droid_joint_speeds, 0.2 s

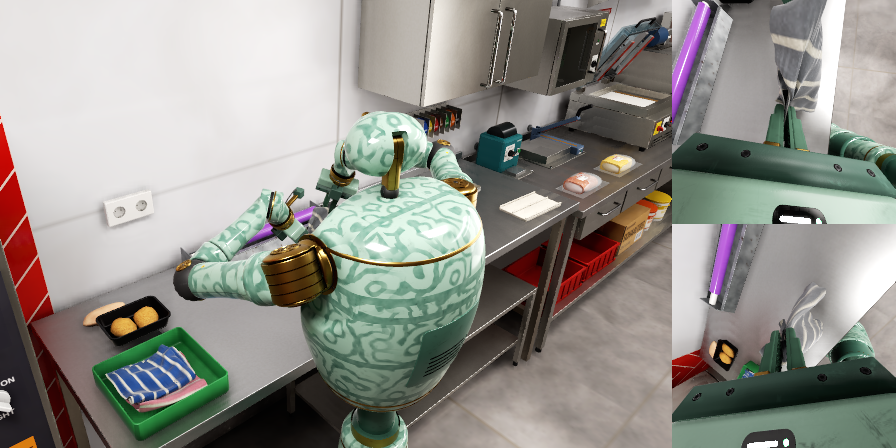R joints 87 50 -79 128 108 -113 -20, 417 -189 360, 39 1 -92, -68 -67 -30, 8. L joints 63 17 -69 104 -139 79 142, 418 -90 294, 17 -61 -77, -98 -1 -21, 4. Torso joints 583. Base. Camera -670 773 1105, 65 -59 -48, -66 -75 3

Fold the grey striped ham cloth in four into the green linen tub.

[-0.10, 0.00, 0.00, -0.03, 0.08, -0.03, -0.60, 0.96, -0.39, 0.05, 0.18, -0.16, 0.38, -0.38, -0.29, 0.95, 0.000, 0.000, 0.000, 0.00]
